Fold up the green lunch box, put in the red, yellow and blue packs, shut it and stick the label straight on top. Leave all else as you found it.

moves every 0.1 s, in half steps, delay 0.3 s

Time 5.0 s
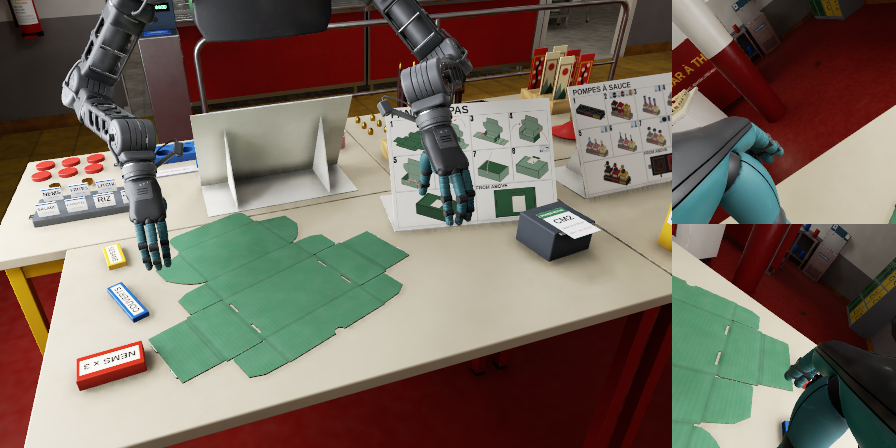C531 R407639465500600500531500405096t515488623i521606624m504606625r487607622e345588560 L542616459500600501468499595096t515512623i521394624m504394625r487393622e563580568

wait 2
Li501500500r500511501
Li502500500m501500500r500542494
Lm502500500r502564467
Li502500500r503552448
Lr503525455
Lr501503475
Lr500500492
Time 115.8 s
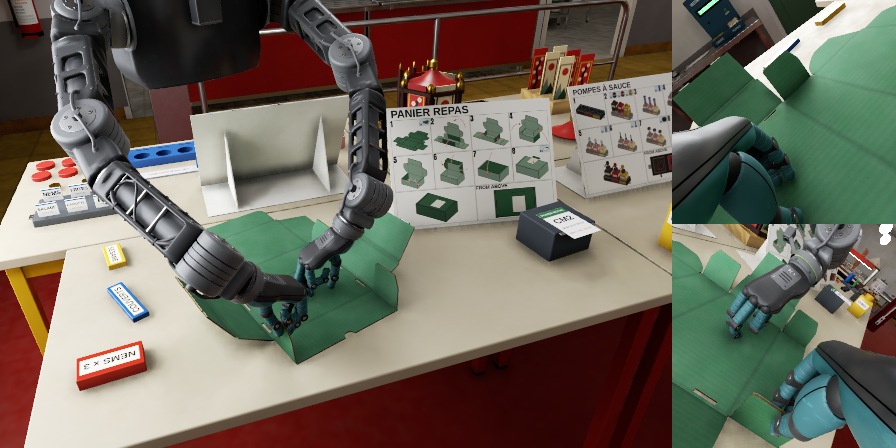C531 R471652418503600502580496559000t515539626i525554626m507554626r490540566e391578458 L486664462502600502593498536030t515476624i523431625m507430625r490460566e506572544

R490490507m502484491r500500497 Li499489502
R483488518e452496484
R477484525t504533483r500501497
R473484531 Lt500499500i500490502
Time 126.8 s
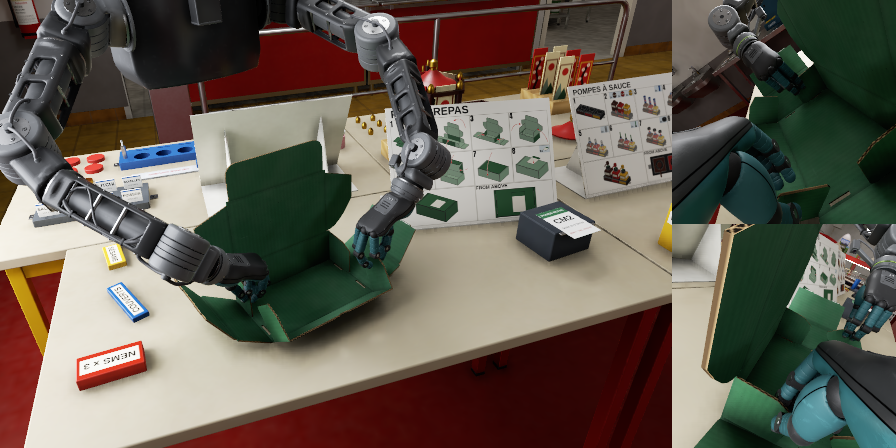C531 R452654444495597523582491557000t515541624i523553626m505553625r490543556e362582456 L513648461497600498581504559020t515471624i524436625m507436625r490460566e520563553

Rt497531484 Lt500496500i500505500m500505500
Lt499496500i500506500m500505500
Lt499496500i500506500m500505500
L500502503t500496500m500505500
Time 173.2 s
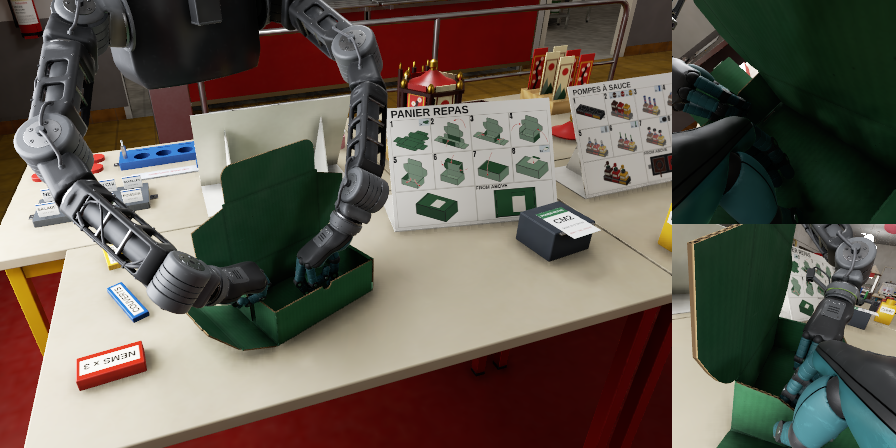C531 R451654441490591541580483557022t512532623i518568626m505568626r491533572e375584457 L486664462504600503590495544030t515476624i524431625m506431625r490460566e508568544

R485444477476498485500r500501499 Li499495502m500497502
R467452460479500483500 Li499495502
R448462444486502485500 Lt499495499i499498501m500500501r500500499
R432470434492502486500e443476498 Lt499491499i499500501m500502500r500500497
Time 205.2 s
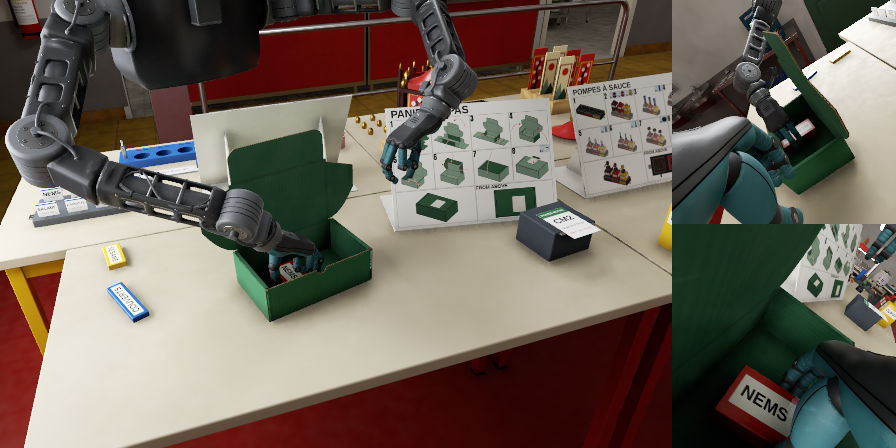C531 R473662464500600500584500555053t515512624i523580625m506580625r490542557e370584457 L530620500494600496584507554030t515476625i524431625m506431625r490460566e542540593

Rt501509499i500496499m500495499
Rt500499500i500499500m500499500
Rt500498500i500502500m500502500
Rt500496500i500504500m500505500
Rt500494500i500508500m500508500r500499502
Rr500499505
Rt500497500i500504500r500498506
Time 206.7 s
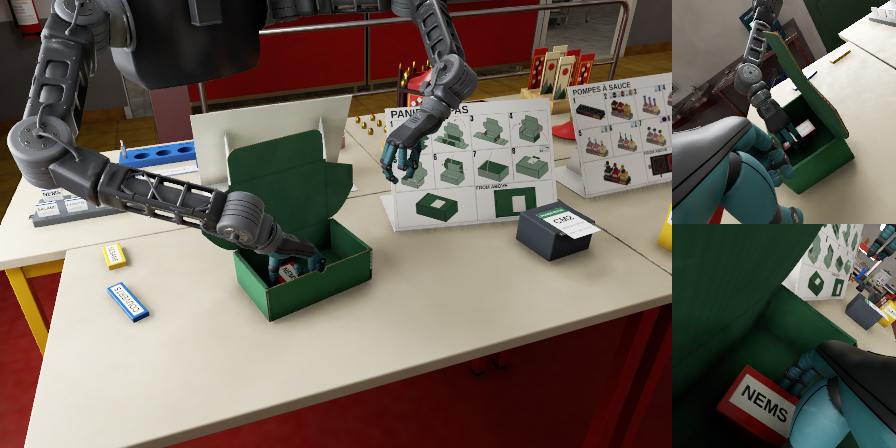C531 R473662464500600500584500555069t515505624i524588625m506589625r490540566e371585457 L530620500494600496584507554030t515476625i524431625m506431625r490460566e542540593

R500410500e487458480
R500410500
R500410500
R500432500
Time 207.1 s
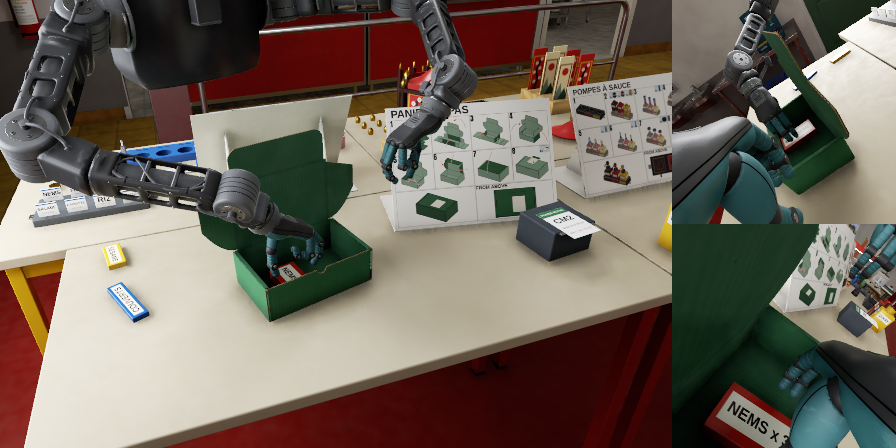C531 R473649464500600500584500555068t515505624i524588625m506589625r490540566e368580455 L530620500494600496584507554030t515476625i524431625m506431625r490460566e542540593

R501464502
hold
hold
hold
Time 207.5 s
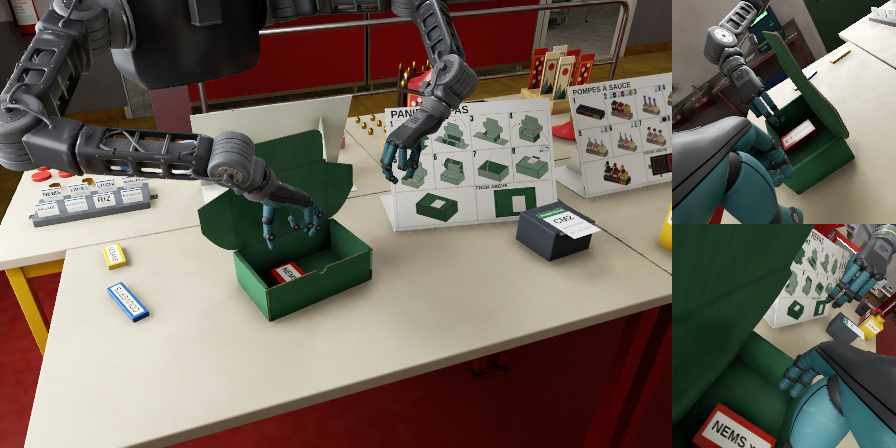C531 R473633464500600500584500555068t515505624i524588625m506589625r490540566e366573452 L530620500494600496584507554030t515476625i524431625m506431625r490460566e542540593

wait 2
R500496500 L500496500
R500482500e499480498 L500482500e500482500
R499464498e499464498 L500466500e500466500
R499452498e499454498 L502452499e500454500
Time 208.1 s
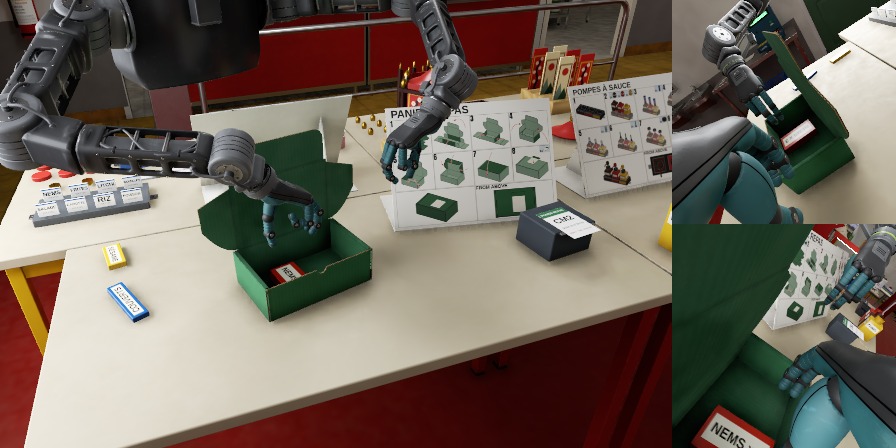C531 R473633464500600500584500555068t515505624i524588625m506589625r490540566e366573451 L530620500494600496584507554030t515476625i524431625m506431625r490460566e542540593

R500452500e500456500 L500452500e500456500
R501456502e500456500 L498456501e500456500
R500466500e501460502 L500466500e500462497
R500484500e501476502 Le500478497
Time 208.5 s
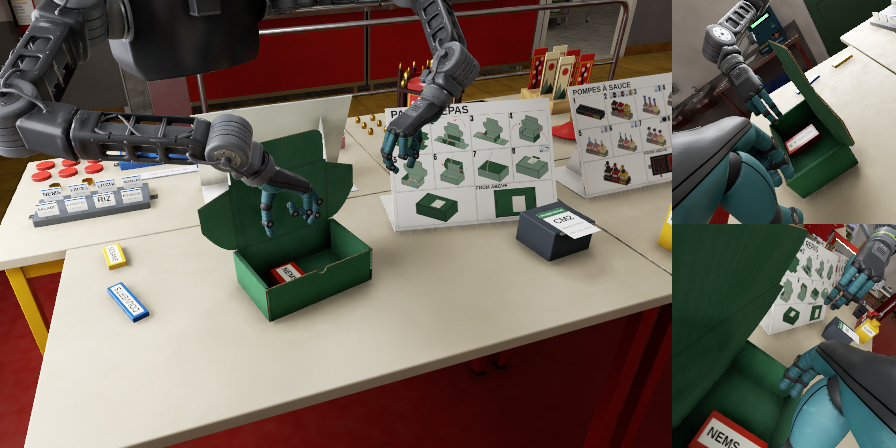C531 R473626464500600500584500555068t515505624i524588625m506589625r490540566e366567451 L530612500494600496584507554030t515476625i524431625m506431625r490460566e542535593

L500496500
hold
hold
hold
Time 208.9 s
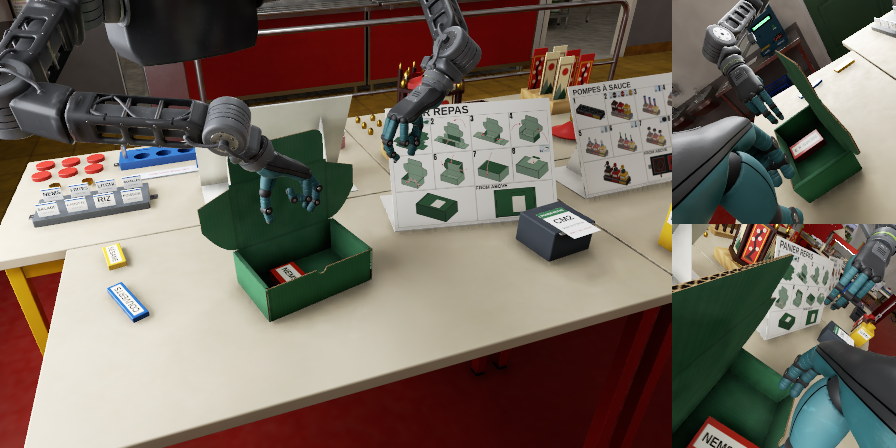C531 R473620464500600500584500555068t515505624i524588625m506589625r490540566e366559451 L530607500494600496584507554030t515476625i524431625m506431625r490460566e542527593

hold
R457508473500502500500
R416516446500504500500
R388524429
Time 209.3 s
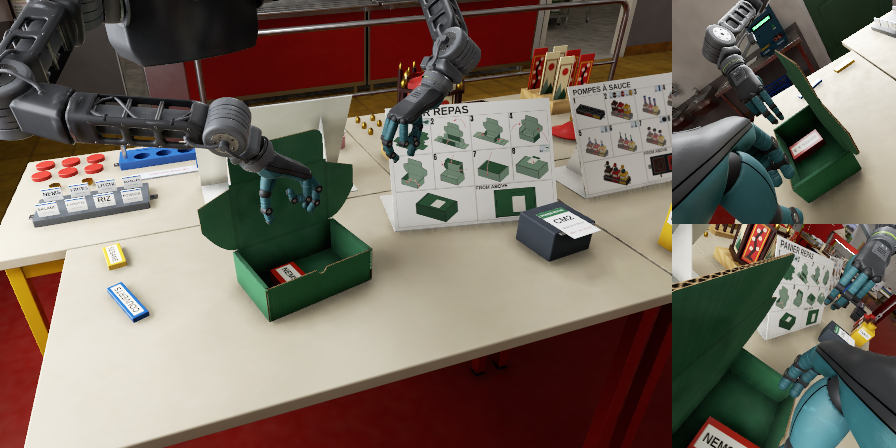C531 R473620464500600500584500555068t515505624i524588625m506589625r490540566e366559451 L530607500494600496584507554030t515476625i524431625m506431625r490460566e542527593

R392522431500504500500
R395522432e418478512
R394522430500504500500
R391522430
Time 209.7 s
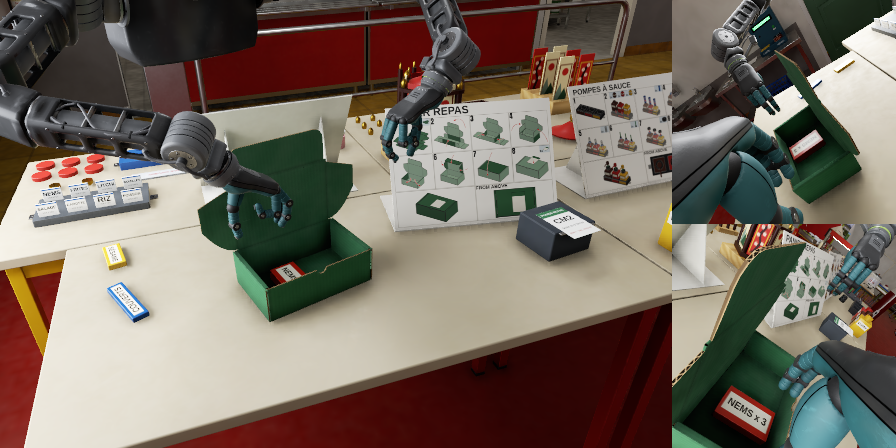C531 R457623454500600500585500553068t515505624i524588625m506589625r490540566e354559452 L530607500494600496584507554030t515476625i524431625m506431625r490460566e542527593

R392520434501504502500
R395522434
R397522440498504501500
R401522480
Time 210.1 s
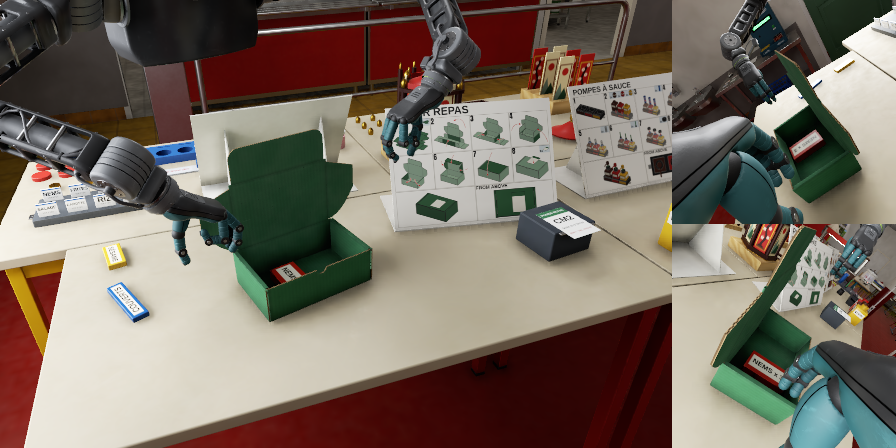C531 R435628440501600500586499551068t515505624i524588625m506589625r490540566e338555455 L530607500494600496584507554030t515476625i524431625m506431625r490460566e542527593

R411518528
R417516573
R422512592
R422510602
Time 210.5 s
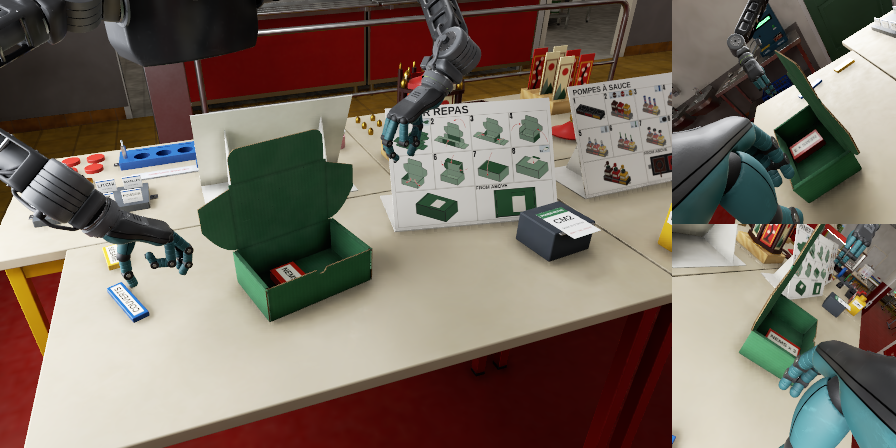C531 R414632432500600499587500549068t515505624i524588625m506589625r490540566e326551460 L530607500494600496584507554030t515476625i524431625m506431625r490460566e542527593

R423510604
R423510604503500500500
R423510604
R425510603e464442542
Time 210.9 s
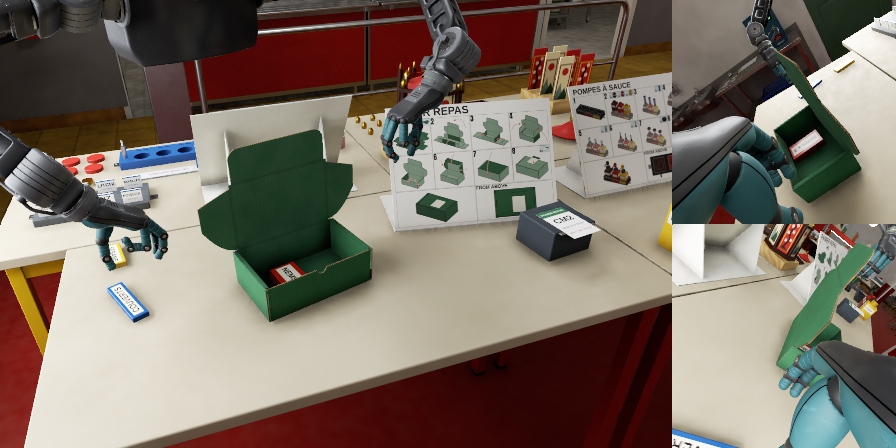C531 R398634451500600499587501549068t515505624i524588625m506589625r490540566e312541468 L530607500494600496584507554030t515476625i524431625m506431625r490460566e542527593

R425510603
R425510603
R424512601
R432524589
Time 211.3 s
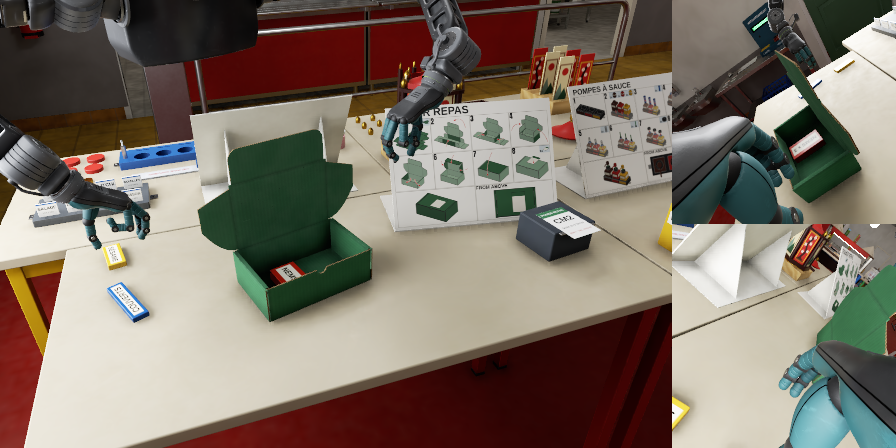C531 R383637472500600500587501549068t515505624i524588625m506589625r490540566e303528477 L530607500494600496584507554030t515476625i524431625m506431625r490460566e542527593

R444540575
R465574547
R484594522500500500500
R496572505
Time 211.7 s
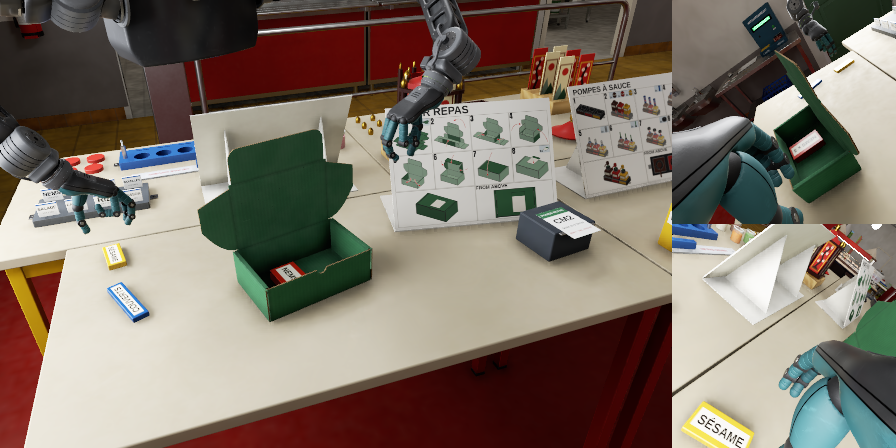C531 R368640491500600500587500549068t515505624i524588625m506589625r490540566e299519484 L530607500494600496584507554030t515476625i524431625m506431625r490460566e542527593

hold
hold
hold
R500500500
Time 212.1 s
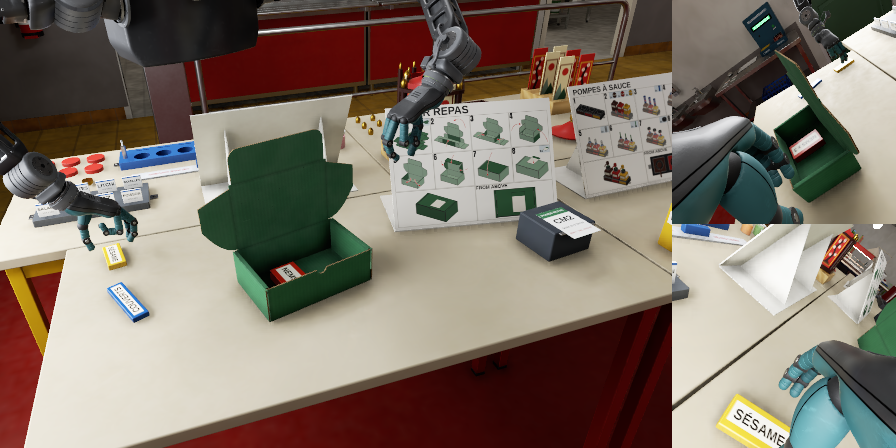C531 R365655495500600500587500549068t515505624i524588625m506589625r490540566e301529480 L530607500494600496584507554030t515476625i524431625m506431625r490460566e542527593

hold
hold
R500522500t500506500i500494500m500495500
R500542500500498500500
R500546500t500506500i500494500m500495500
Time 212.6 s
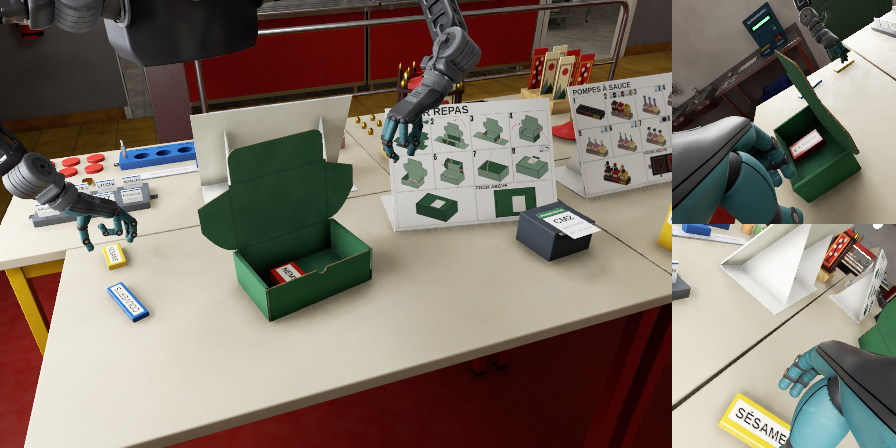C531 R365655495500600500587500549068t515505624i524588625m506589625r490540566e301529480 L530607500494600496584507554030t515476625i524431625m506431625r490460566e542527593

R499536498t500505500i500495500m500495500
R499522498t500504500i500495500m500495500
Rt500504500i500495500m500495500
Rt500504500i500495500m500495500
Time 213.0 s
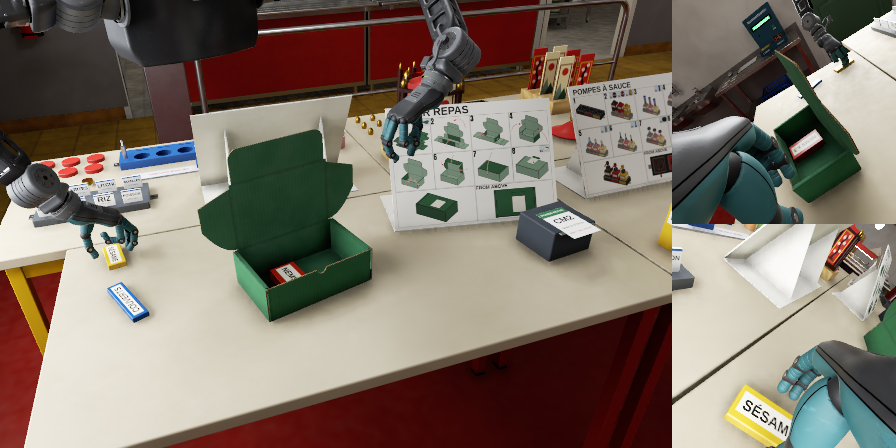C531 R365661495500600500587500550058t515511624i524583625m506584625r490540566e303535477 L530607500494600496584507554030t515476625i524431625m506431625r490460566e542527593

Rt500504500i500495500m500495500
Rt500504500i500495500m500495500
Rt500504500i500495500m500495500
Rt500504500i500495500m500495500
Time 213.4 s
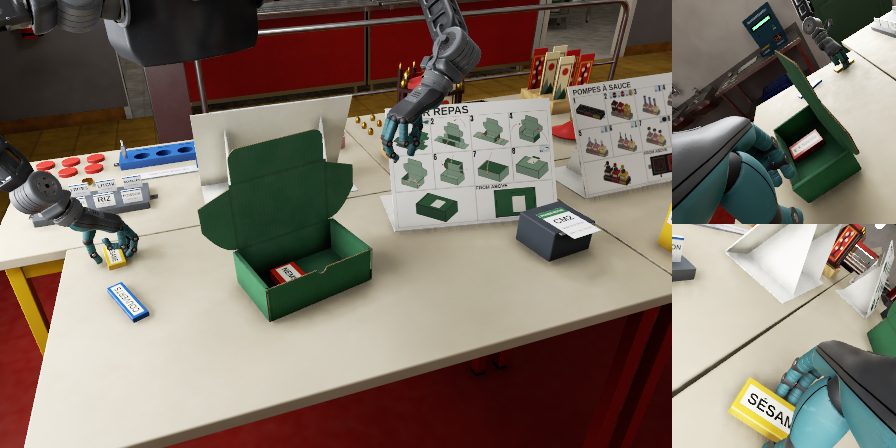C531 R365664495500600500587500550047t515515624i524577625m506578626r490540566e304537476 L530607500494600496584507554030t515476625i524431625m506431625r490460566e542527593

Rt500504500i500498500m500495500
Rt500499500m500499500
Rt501506499i500497499m500497499
Rt501513498i499494499m500494498r500500497
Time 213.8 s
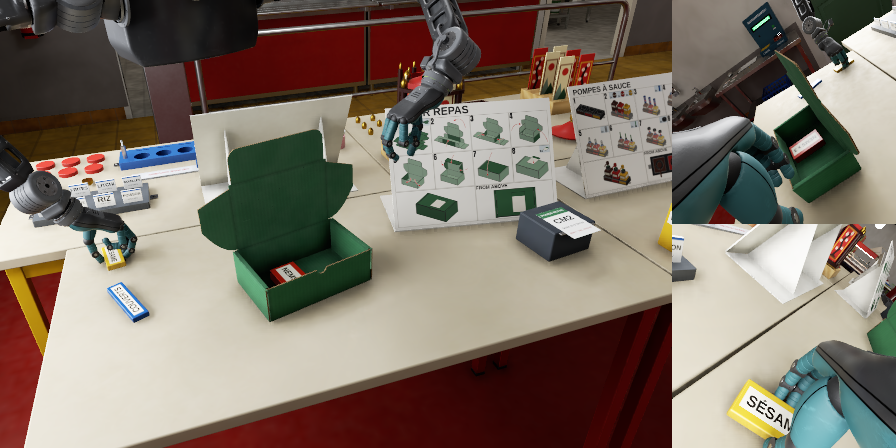C531 R365664495500600500587500550038t515519624i524572625m506572626r490540566e304537476 L530607500494600496584507554030t515476625i524431625m506431625r490460566e542527593

R500492500t501519496i499492498m500492497
R500454500r500500497
R502414499t501518496i499490498m500491497r500500497
R506400488
R516410478r500500497
R534434456i499491498r500501497
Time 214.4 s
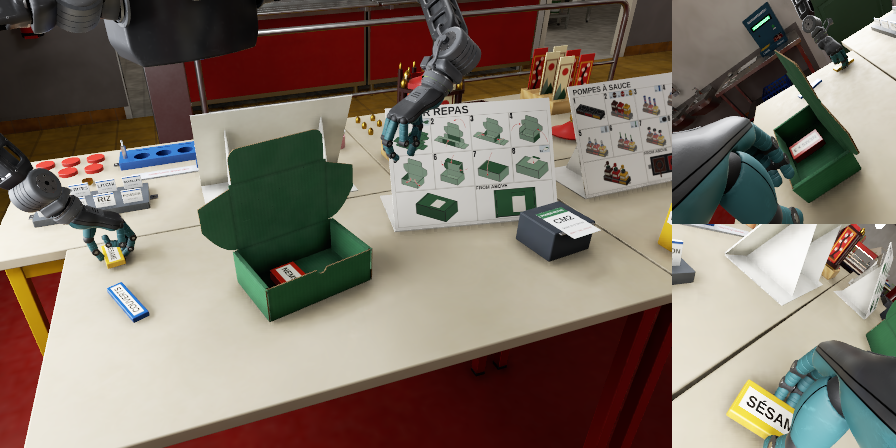C531 R365661495500600500587500550035t515521624i524571625m506571625r490540563e303534477 L530607500494600496584507554030t515476625i524431625m506431625r490460566e542527593

R548454438502498499500
R561474421
R566482412m499491497r500501498
R571488408
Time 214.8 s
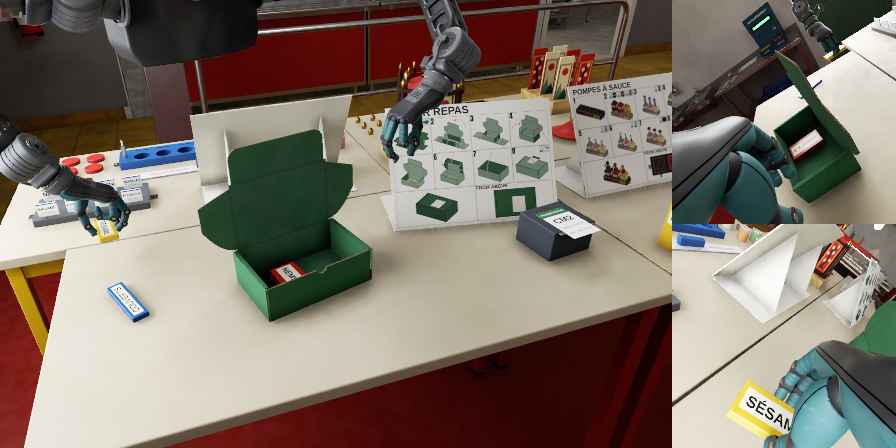C531 R368643491500600499587501550035t515521624i524570625m507571625r490540559e299521484 L530607500494600496584507554030t515476625i524431625m506431625r490460566e542527593

R570488407
R570488407498498501500r500501499
R568488408
R569488409
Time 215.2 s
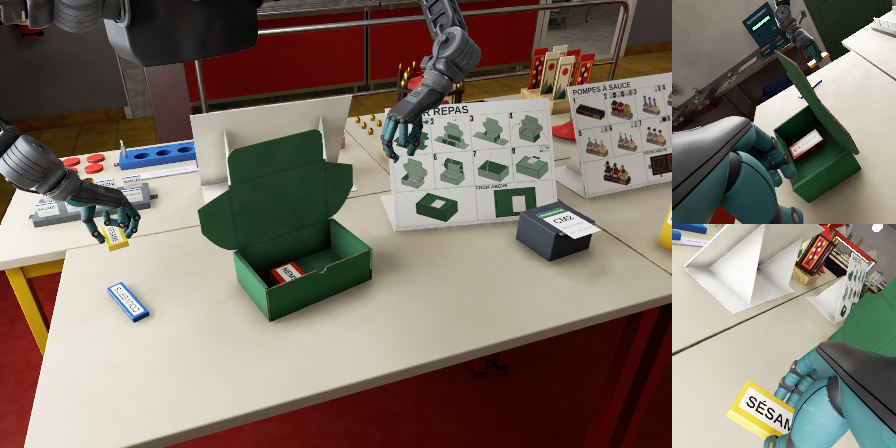C531 R381638474500600500586500551035t515521624i524570625m506571625r490542557e302527478 L530607500494600496584507554030t515476625i524431625m506431625r490460566e542527593

R569488409
R569486409499498498500
R571486411e560546460
R571490425e562536460
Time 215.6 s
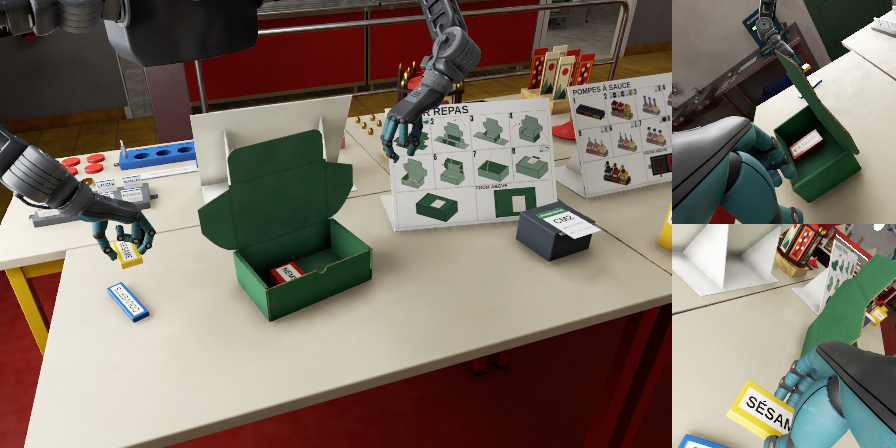C531 R395636455499600500586500551035t515521624i524570625m506571625r490543556e309538471 L530607500494600496584507554030t515476625i524431625m506431625r490460566e542527593

R576492445
R580494469
R584494491
R589498518500498500500
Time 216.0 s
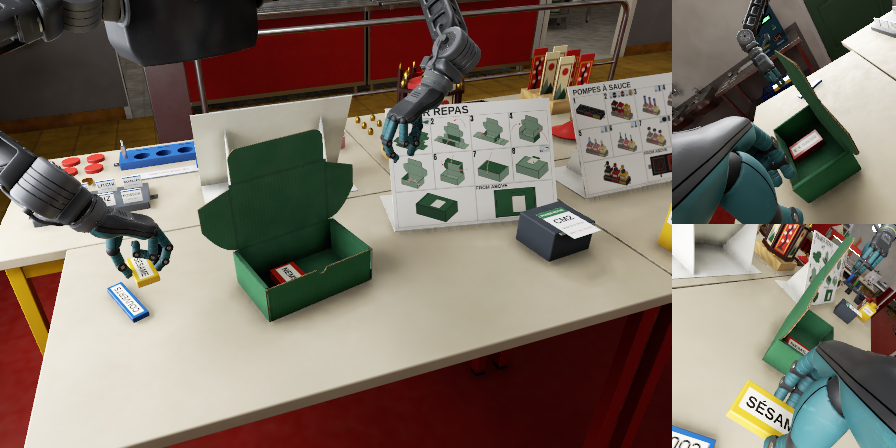C531 R409633438500600500585500552035t515521624i524570625m506571625r490543556e321547462 L530607500494600496584507554030t515476625i524431625m506431625r490460566e542527593

R592500538
R594502554
R596502560
R597502564e565518486
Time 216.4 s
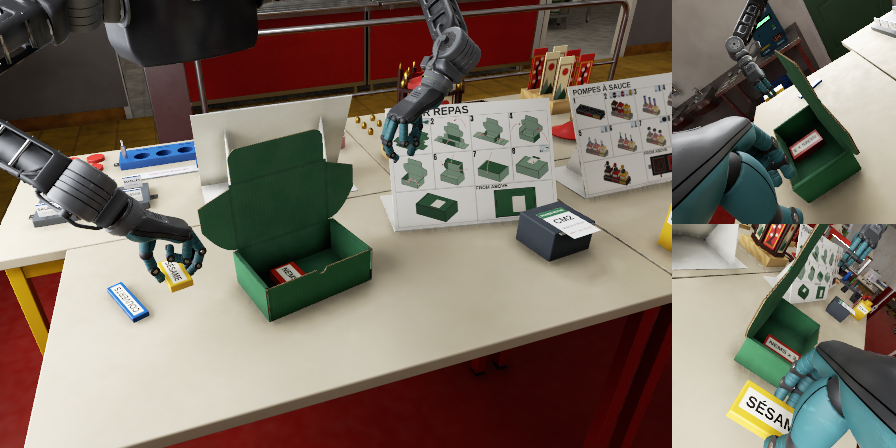C531 R426632435500600500585500552035t515521624i524570625m506571625r490543556e333553457 L530607500494600496584507554030t515476625i524431625m506431625r490460566e542527593

R597502564500498500500
R597502562
R597504562
R596502563499500498500
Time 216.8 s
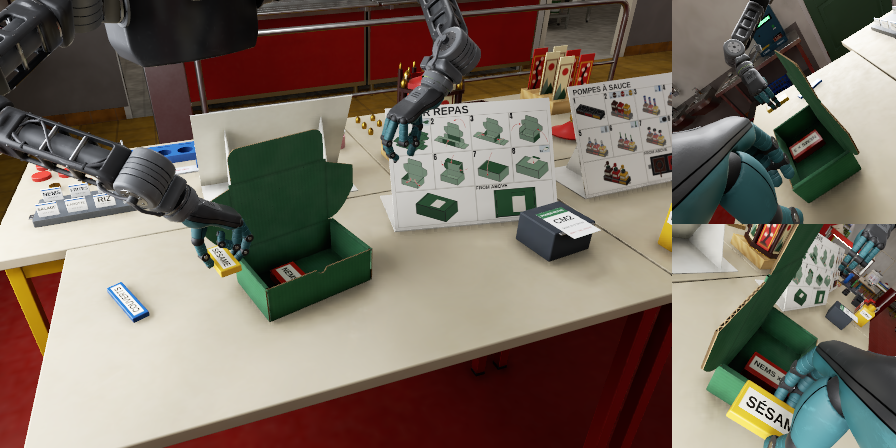C531 R446633447500600500585500553035t515521624i524570625m506571625r490543556e345558454 L530607500494600497584507554030t515476625i524431625m506431625r490460566e542527593

R589500558e580512499
R558500536
R524500515
hold
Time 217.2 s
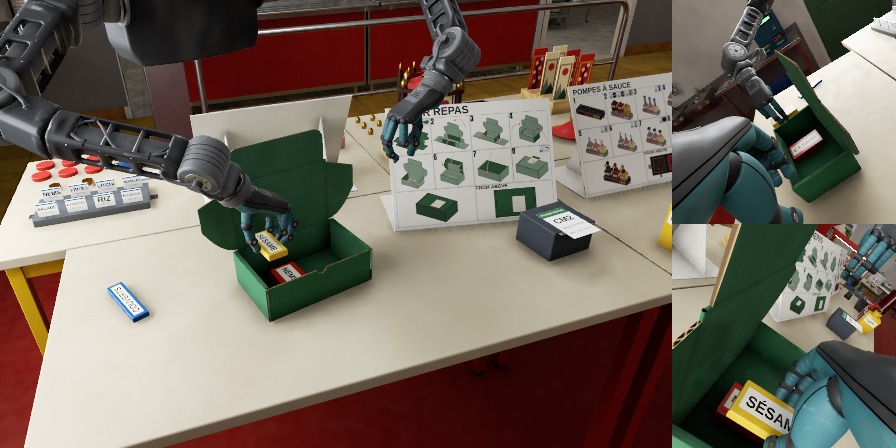C531 R465634460500600500584500554035t515521624i524570625m506571625r490543556e361563453 L530607500494600497584507554030t515476625i524431625m506431625r490460566e542527593

hold
hold
R500536500
R500574500
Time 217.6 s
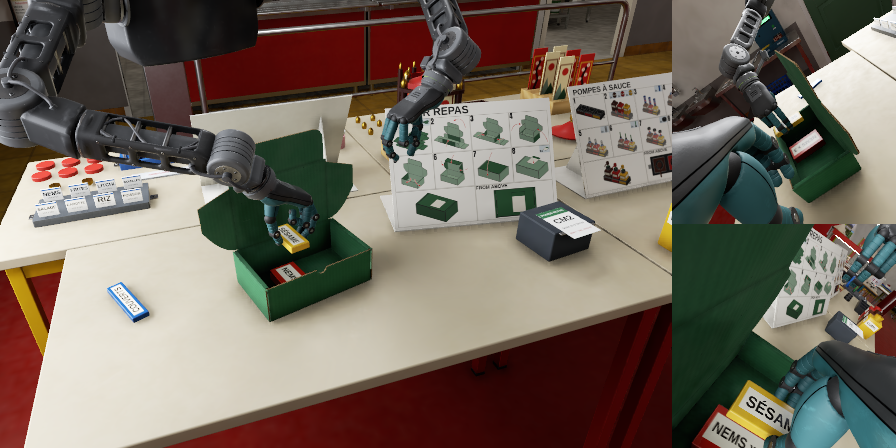C531 R473634464500600500584500553035t515521624i524570625m506571625r490543556e368563453 L530607500494600496584507554030t515476625i524431625m506431625r490460566e542527593

R500598503
R501590502500498500500
R499566498
R499538498
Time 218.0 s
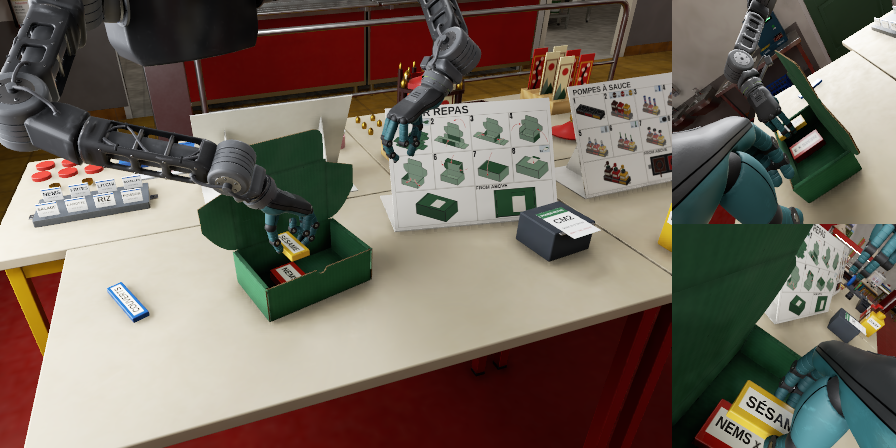C531 R473641464500600500585500553035t515521624i524570625m506571625r490543556e369567454 L530607500494600496584507554030t515476625i524431625m506431625r490460566e542527593

R500520500e507504502
R500516500
R500510500
R500506500
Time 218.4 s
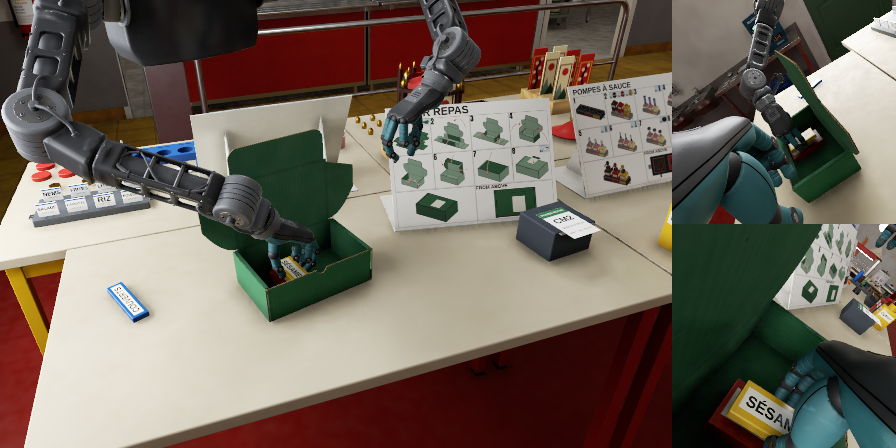C531 R473655464500600500584500554035t515521624i524570625m506571625r490543556e372573458 L530607500494600496584507554030t515476625i524431625m506431625r490460566e542527593

hold
hold
Rt502513498i499493499m500494499
Rt501505500i500498500m500498500
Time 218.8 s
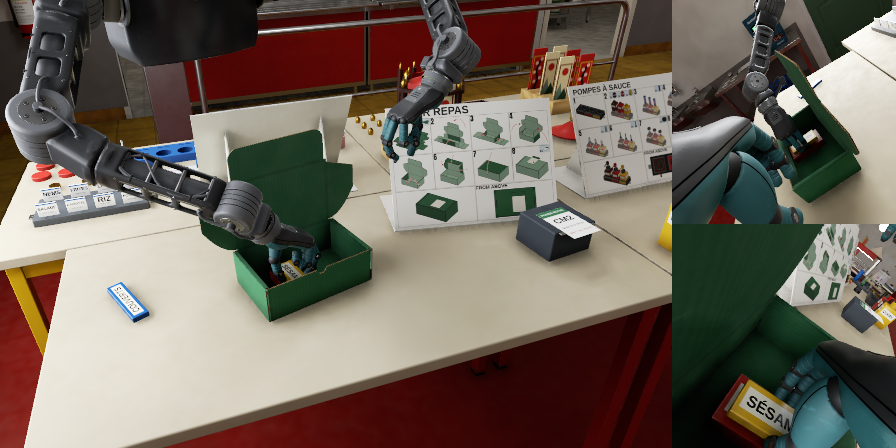C531 R473657464500600500584500554035t515521624i524570625m506571625r490543556e373574458 L530607500494600496584507554030t515476625i524431625m506431625r490460566e542527593

Rt500499500i500501500m500501500
Rt500497500i500503500m500503500
Rt500495500i500505500m500505500
Rt500490500i500512500m500512500r500498504
Rt500493500i500509500m500509500r500499505
Rt500496500r500499505
Rr500499506
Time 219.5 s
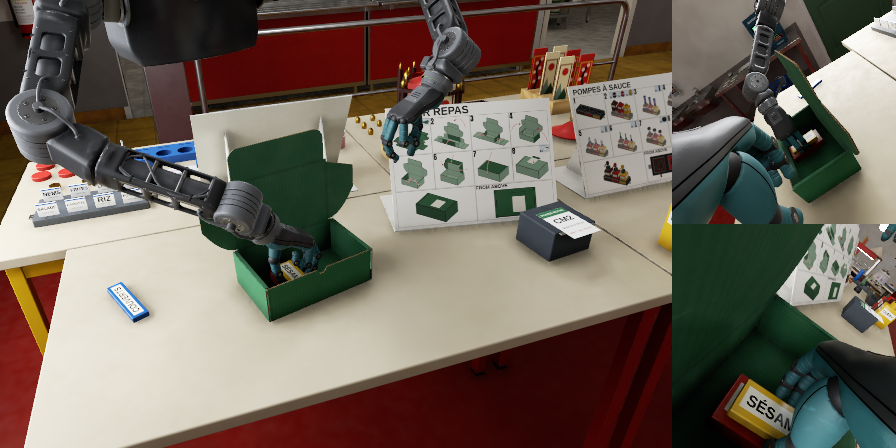C531 R473657464500600500584500554044t515516624i524574626m506575626r490543556e373574458 L530607500494600496584507554030t515476625i524431625m506431625r490460566e542527593

Rt500501500r500499505
hold
hold
R500498500r500500501
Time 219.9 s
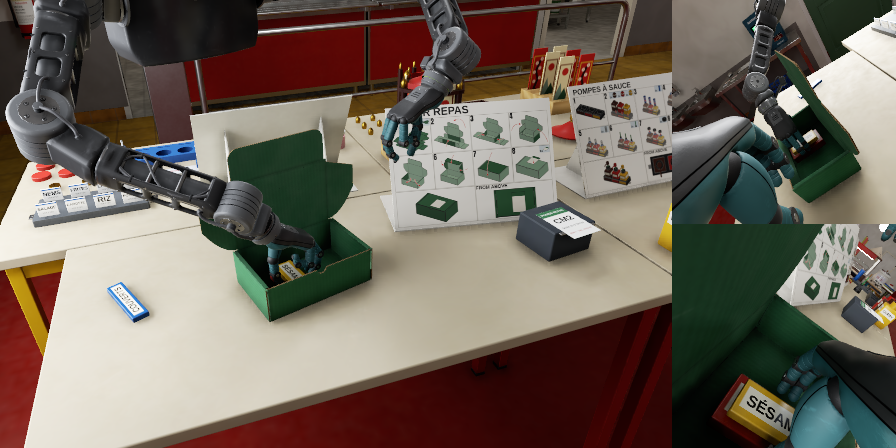C531 R473657464500600500584500554057t515510624i524582626m506583626r490540563e373574458 L530607500494600496584507554030t515476625i524431625m506431625r490460566e542527593

R500492500
R500478500
R499444498
R499412498
R500394497e478450474
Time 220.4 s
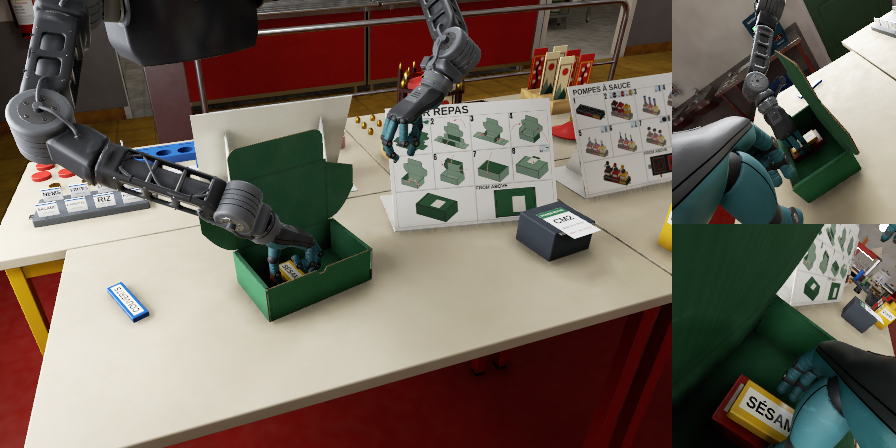C531 R473657465500600500584500554056t515511624i524582626m506583626r490540566e373573458 L530607500494600496584507554030t515476625i524431625m506431625r490460566e542527593

R500398500
R500434500
R500474503
hold
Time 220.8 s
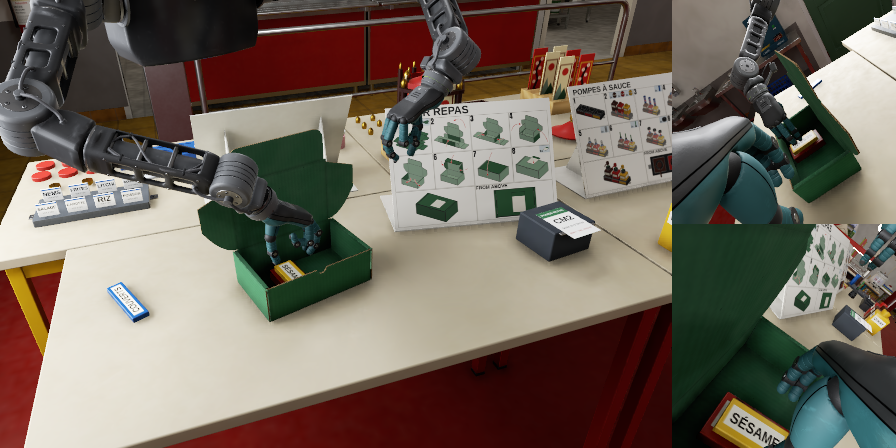C531 R473642464500600500584500554056t515511624i524582626m506583626r490540566e369567454 L530607500494600496584507554030t515476625i524431625m506431625r490460566e542527593

hold
hold
hold
R458488472500496500500
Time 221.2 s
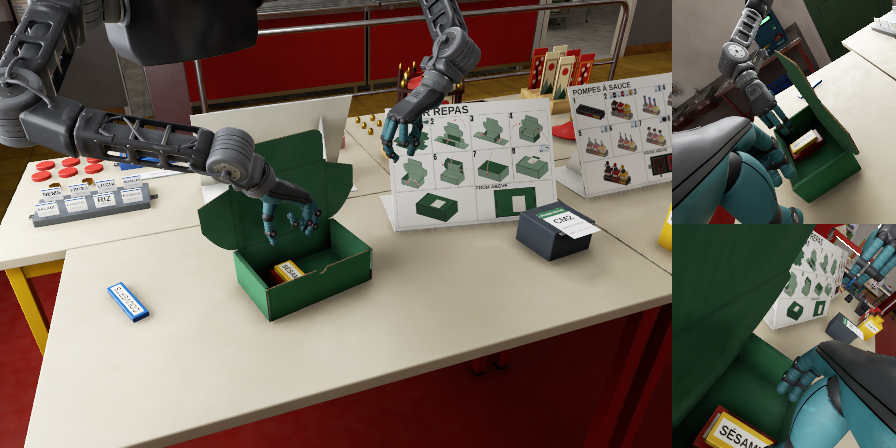C531 R473633465500600500584500554056t515511624i524582626m506583626r490540566e367563453 L530607500494600496584507554030t515476625i524431625m506431625r490460566e542527593

R416476443500494500500
R387480425500492500500
R387492428500490500500e412474504
R389500431501490502500e422472507
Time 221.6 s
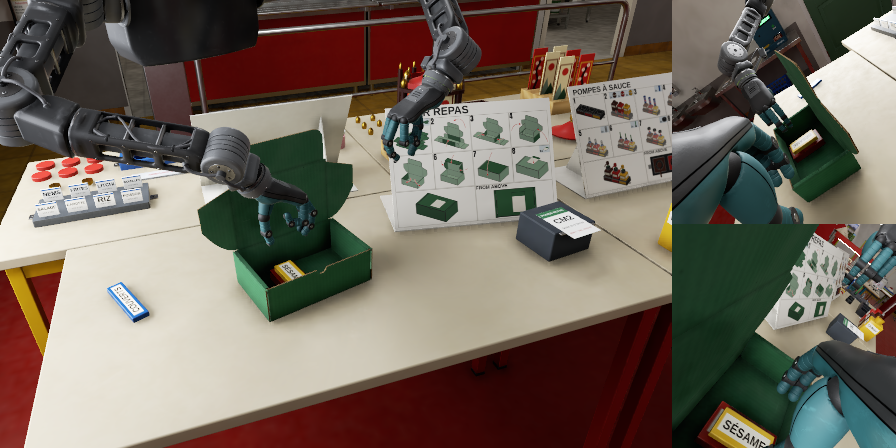C531 R468631461500600500583500556056t515511624i524582626m506583626r490540566e365563453 L531607500494600497584507554030t515476625i524431625m506431625r490460566e542527593

R390500428501490502500
R387500428501490502500
R388502429500490500500
R389510431498490501500
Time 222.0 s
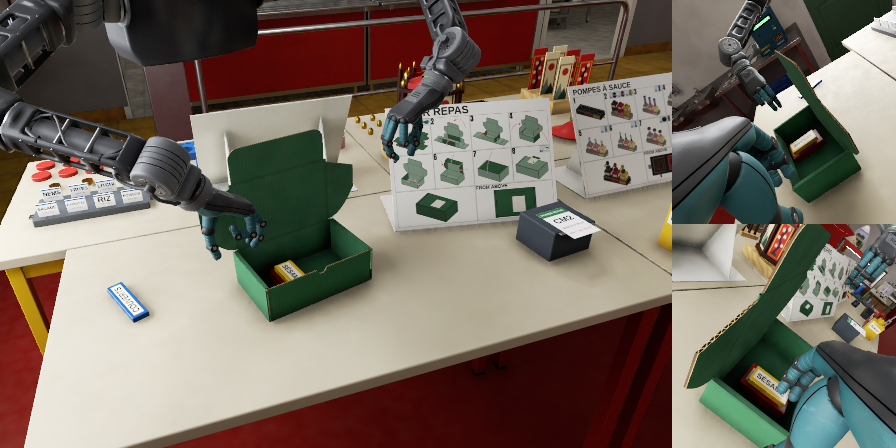C531 R445629447500600500580500561056t515511624i524582626m506583626r490540566e347557453 L530607500494600496584507554030t515476625i524431625m506431625r490460566e542527593

R392518444500490500500
R396524489501494502500
R399526536
R403526574
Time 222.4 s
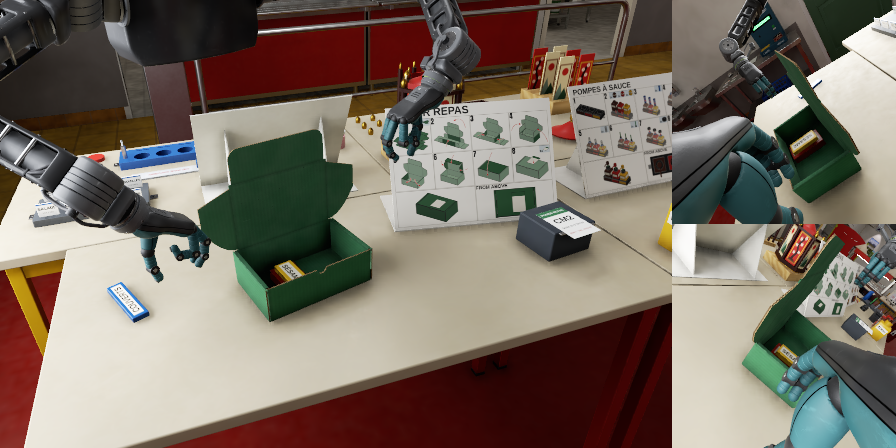C531 R423631432500600499575500566056t515511624i524582626m506583626r490540566e335554456 L530607500494600496584507554030t515476625i524431625m506431625r490460566e542527593

R406528584
R415536580
R429552569
R456580544
